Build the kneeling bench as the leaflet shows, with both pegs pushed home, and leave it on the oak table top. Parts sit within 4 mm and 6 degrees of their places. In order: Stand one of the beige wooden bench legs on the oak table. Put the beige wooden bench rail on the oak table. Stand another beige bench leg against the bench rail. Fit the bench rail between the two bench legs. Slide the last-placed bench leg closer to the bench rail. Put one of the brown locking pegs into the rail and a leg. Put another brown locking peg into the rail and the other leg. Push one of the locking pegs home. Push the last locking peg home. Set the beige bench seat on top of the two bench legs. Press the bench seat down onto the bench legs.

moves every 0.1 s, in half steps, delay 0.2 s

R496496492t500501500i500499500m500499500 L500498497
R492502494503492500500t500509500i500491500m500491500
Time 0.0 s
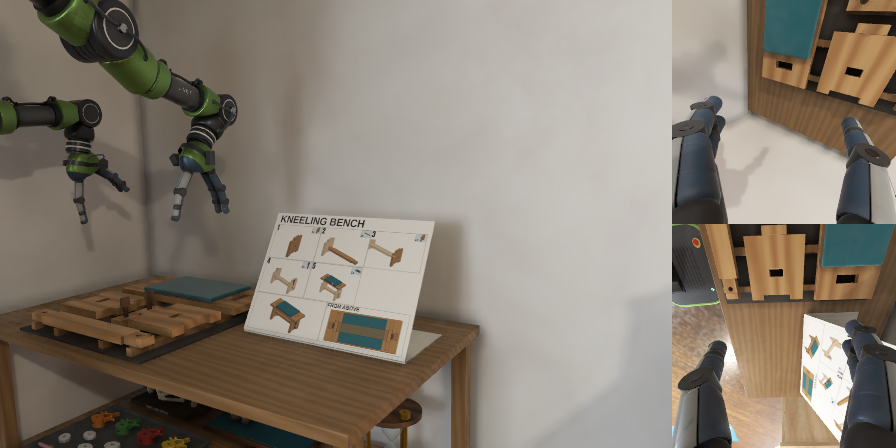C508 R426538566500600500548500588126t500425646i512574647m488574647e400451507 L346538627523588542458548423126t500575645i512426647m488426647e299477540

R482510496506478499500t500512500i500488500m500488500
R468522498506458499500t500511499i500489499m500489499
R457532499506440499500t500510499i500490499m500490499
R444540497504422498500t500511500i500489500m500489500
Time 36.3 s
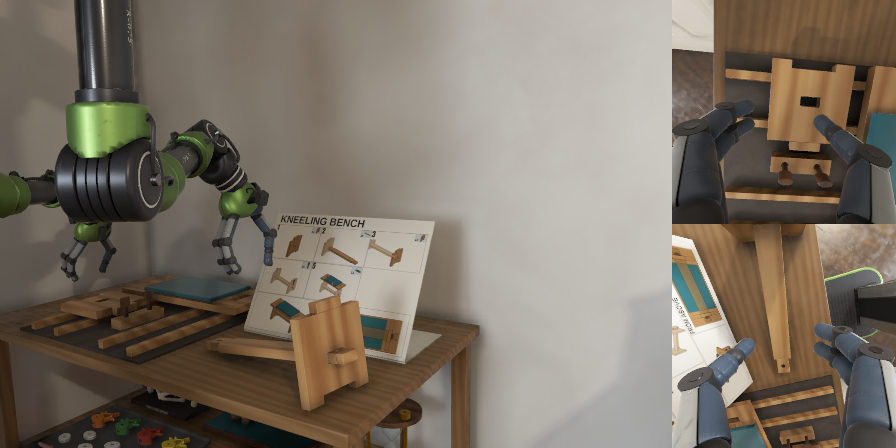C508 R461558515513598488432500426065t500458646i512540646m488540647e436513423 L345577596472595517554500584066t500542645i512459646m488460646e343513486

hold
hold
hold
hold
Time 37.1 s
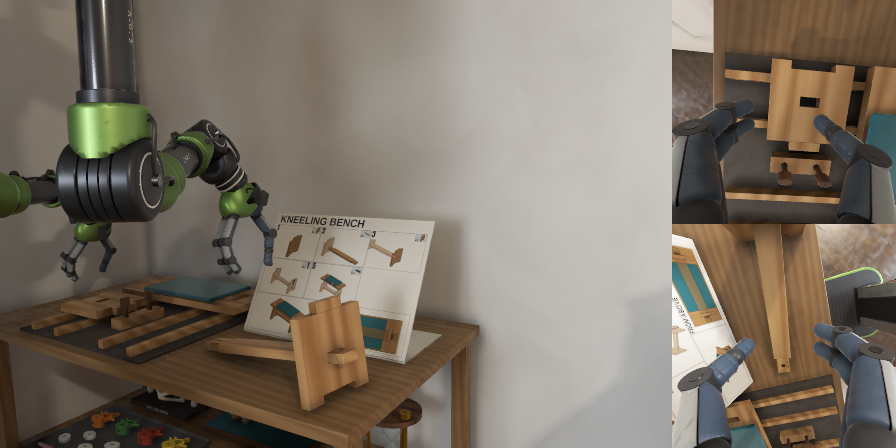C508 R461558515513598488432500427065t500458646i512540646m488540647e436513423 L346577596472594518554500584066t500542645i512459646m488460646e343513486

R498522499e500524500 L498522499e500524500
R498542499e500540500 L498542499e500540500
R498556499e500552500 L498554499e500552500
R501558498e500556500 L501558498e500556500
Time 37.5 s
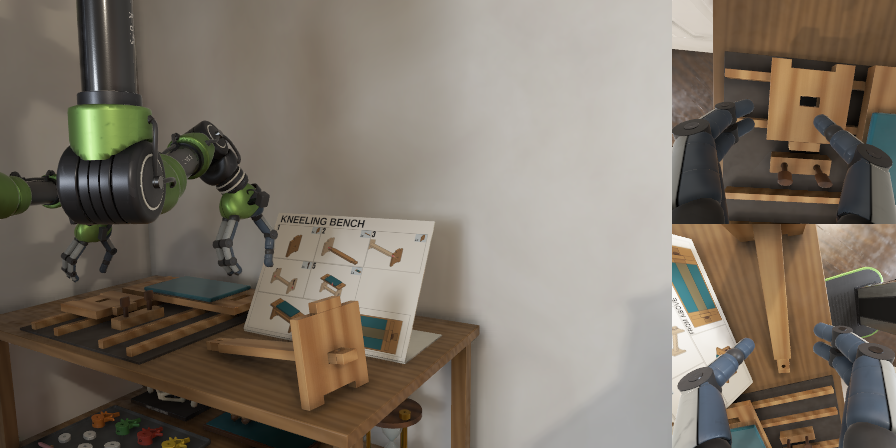C508 R461560515513598488432500427065t500458646i512540646m488540647e436516423 L346579596472594518554500584066t500542645i512459646m488460646e343516486

R501550498e500556500 L501550498e500556500
R500532497e500540500 L500532497e500540500
hold
hold
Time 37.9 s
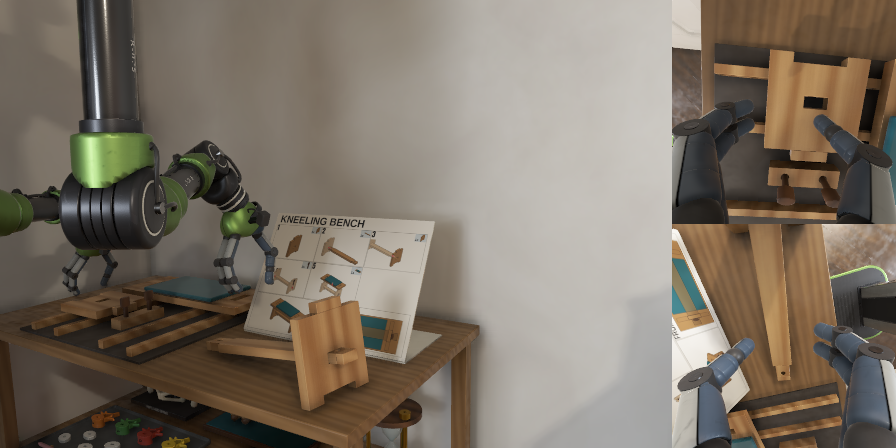C508 R461569515513598488432500427065t500458646i512540646m488540647e436525423 L346588596472594518554500584066t500542645i512459646m488460646e343525486

hold
hold
hold
R512516494 L496500505
R525534491 L493502509
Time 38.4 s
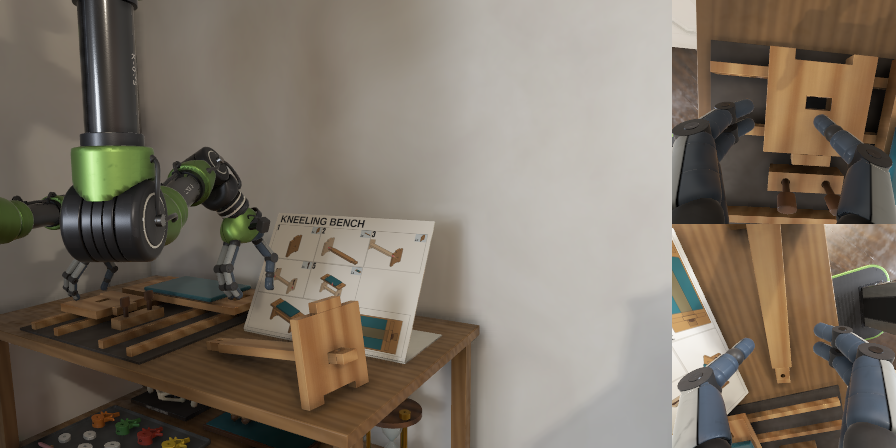C508 R461570515513598488432500427065t500458646i512540646m488540647e436525423 L346589596472594518554500584066t500542645i512459646m488460646e343526486

R537554489 L493502509
R541564487
R538568487
R531564489
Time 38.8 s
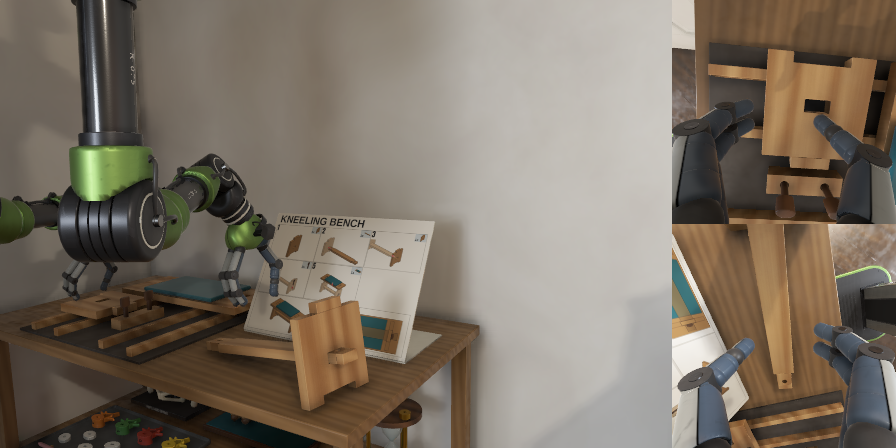C508 R465575514513598488432500427065t500458646i512540646m488540647e435525422 L345590597472594518554500584066t500542645i512459646m488460646e343526487

R521552493
R511538496
R504522498
R501510498500502500500
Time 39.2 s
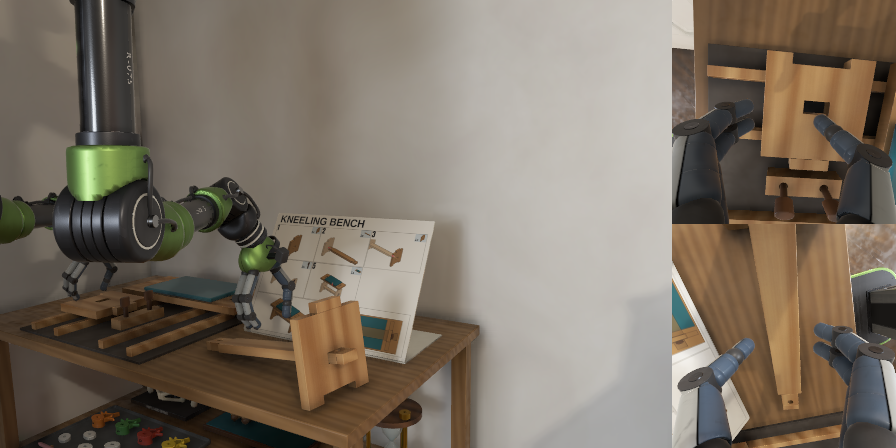C508 R470585513513598488432500427065t500458646i512540646m488540647e435525422 L345590597472594518554500584066t500542645i512459646m488460646e343526488

R500504497
hold
hold
hold
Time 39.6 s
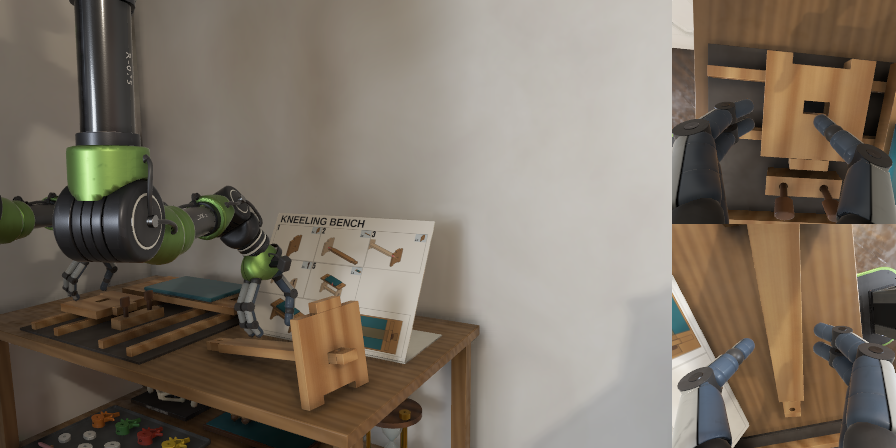C508 R470588513513598488432500427065t500458646i512540646m488540647e435525422 L345590598472594518554500584066t500542645i512459646m488460646e343526487

hold
R500510500 L497510500501500498500
R501524498502498501500 L493520502
R501538498 L489532504500500497500
R500544497 L488538506
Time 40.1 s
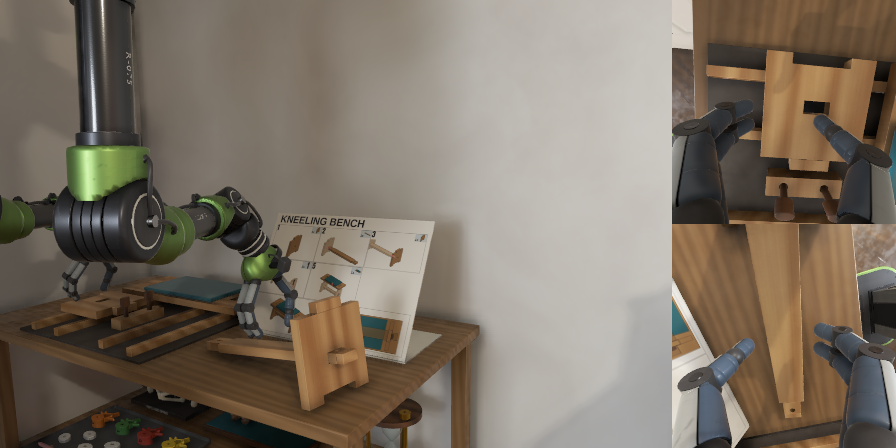C508 R470588513513598488431500427065t500458646i512540646m488540647e435525422 L345591598473595518554500584066t500542645i512459646m488460646e343526488

R500542497 L488538506
R500538497 L489536504
R500530497 L492526504
R500522497 L493520502
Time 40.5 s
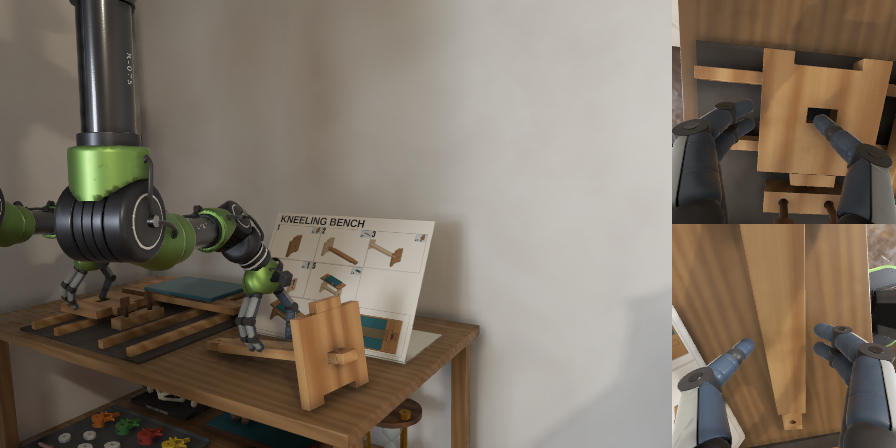C508 R471596513512599488432500427065t500458646i512540646m488540647e435525423 L343597599473595517554500584066t500542645i512459646m488460646e343526490

R500514497
Lt500500501
hold
Rt500504500i500496500m500496500 Lt500495500i500504500m500504500
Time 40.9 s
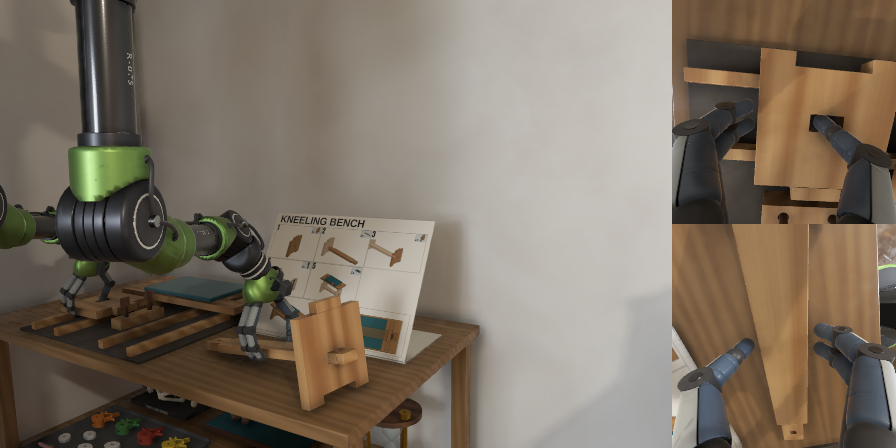C508 R471599513512599488432500427065t500458646i512540646m488540647e435525423 L342600599474595517554499584066t500542645i512459646m488460646e343526491

Rt500512500i500488500m500488500 Lt500488500i500512500m500512500
Rt500512500i500488500m500488500 Lt500488500i500512500
Ri500493500m500493500 Lt500496499i500503500m500503500
Rt500509498i500494499m500494499 Lt500483496i500512498m500512498
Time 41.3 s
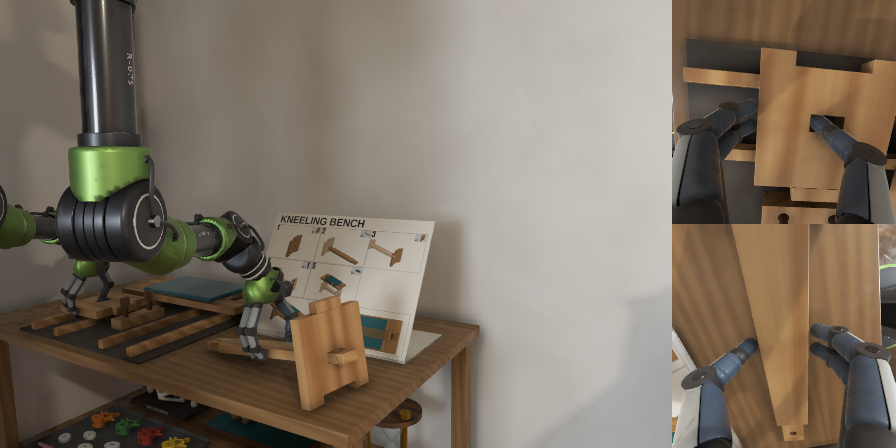C508 R471599513512599489432500427048t500467646i512532647m488532647e435525423 L342600599474595517554499584053t500536646i512466647m488466647e343526491

Rt500522493i500484496m500484496 Lt500470489i500522494m500522494
Rt500534486i500474492m500474492 Lt500464486i500528492m500528492
Rt500534485i500472491m500472491 Lt500466487
Rt500534485i500470490m500470490 Lt500465486i500530491m500530491
hold
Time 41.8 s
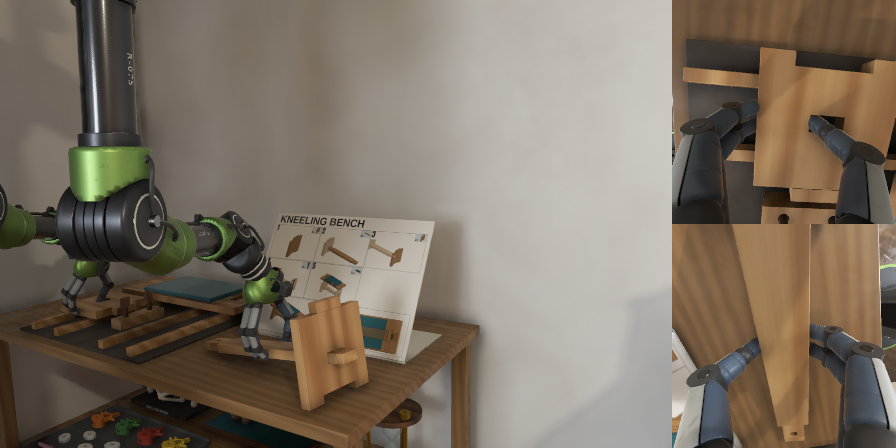C508 R471599513512599488432500427043t500471644i512531646m488531646e435525423 L342600599473595517554500584050t500533644i512466646m488466646e343526491

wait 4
R501496498
hold
hold
hold
R501494496503500500500 L501476498
R501490496503500502500 L504454495501502498500
R503484492508500506500 L517426488497504490500
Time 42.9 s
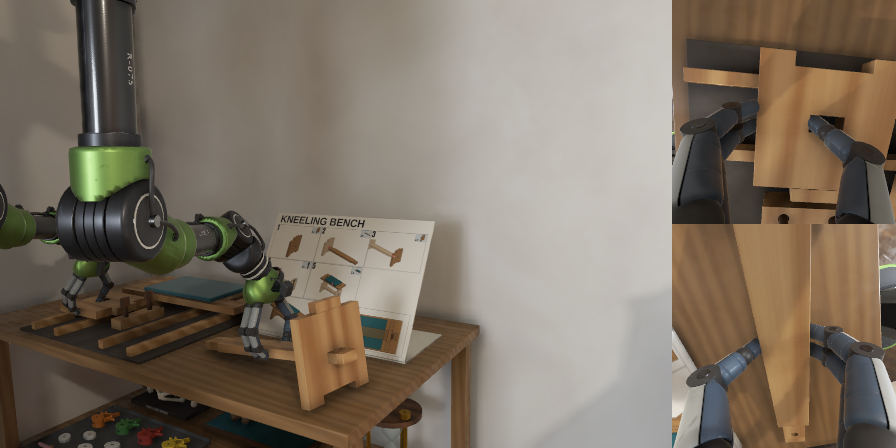C508 R471599513512599488432500427043t500471644i512531646m488531646e435525423 L342600599473595517554500584050t500533644i512466646m488466646e343526491

R507480491511500509500 L534410476495506481500
R509476489511500511500 L557404461486508469500
R509472489513500513500 L577410444479512458500
R507472491513500513500 L593422434473514450500
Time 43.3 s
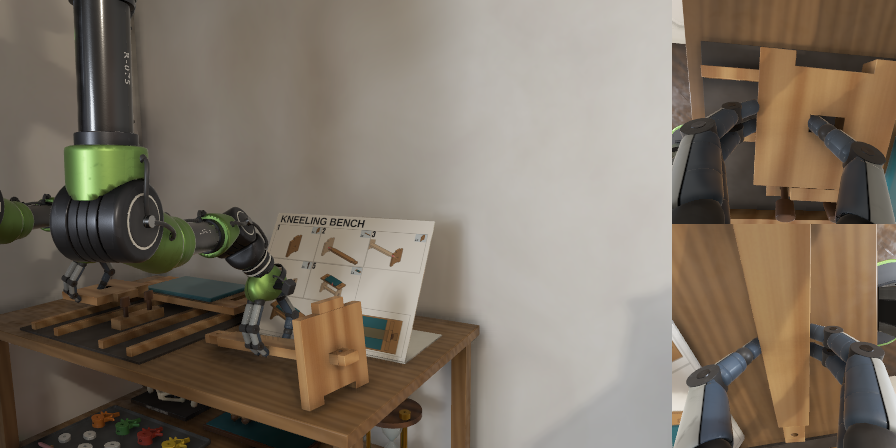C508 R471596512507599493432500427043t500471644i512531646m488531646e434525421 L346588597481597515556498583050t500533644i512466646m488466646e343526487

R506474492514500511500 L601434427468514447500
R504480495 L606446423463514447500
L610458419458514447500
L613470418455514447500
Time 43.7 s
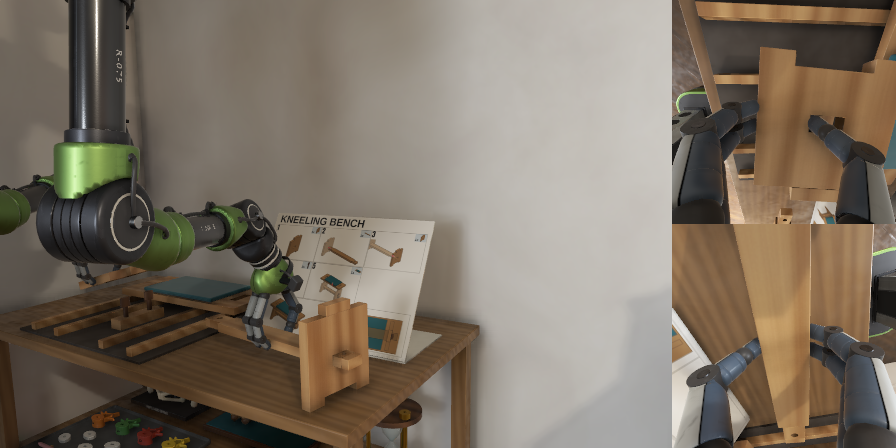C508 R472593511501600499432500426043t500471644i512531646m488531646e432525417 L363577586509600500561495579050t500533644i512466646m488466646e343526486

L614480417453514447500
L614492414451512446500
L614500414450510448500
L614512414448508449500
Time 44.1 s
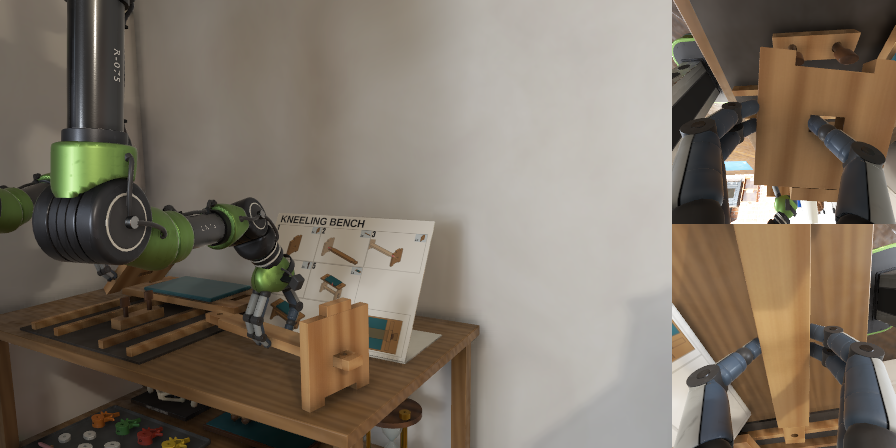C508 R473592511500600500432500426043t500471644i512531646m488531646e432525417 L382573572535590475565496576050t500533644i512466646m488466646e343526487

L613520416448506449500
L611532414448504449500
L607542416450502450500
Rt500533486m500469489 L598550422455502457500
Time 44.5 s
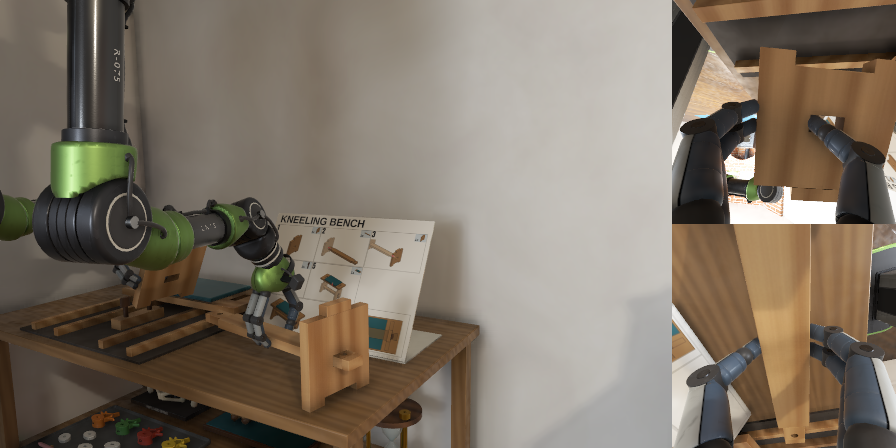C508 R472592511500600500432500426043t500471644i512531646m488531646e432525417 L401576559555567450568498573050t500533644i512466646m488466646e343526489

L585554432461500462500
L567552444470500471500
L549548457479498478500
L534540470488498486500t500466488
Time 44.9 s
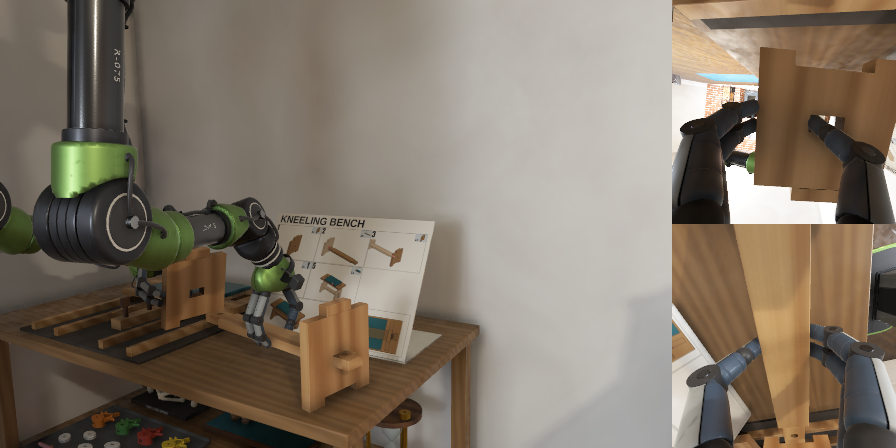C508 R473592511500600500432500426043t500471644i512531646m488531646e432525417 L414582548566543438569500573050t500533644i512466646m488466646e344526492

L522532479
L511518489
hold
hold
